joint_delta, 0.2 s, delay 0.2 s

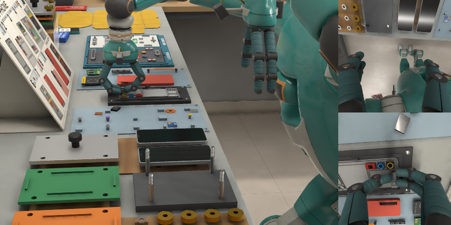R joints 114 71 -76 102 97 -88 58, 531 -205 5, 0 0 -100, 100 -2 0, 5, tips 0 -13 130, 12 9 131, -12 9 130. L joints 133 93 -52 135 -44 106 -8, 293 228 200, 0 0 -100, 0 -100 0, 126, tips 0 75 145, 12 -74 147, -12 -74 147. Torso joints 339. Base. Camera 561 1205 526, -10 -92 -38, -99 11 1

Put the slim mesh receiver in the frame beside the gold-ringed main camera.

R500500500500500501500509t500497500i500505500m500507501 B500500500
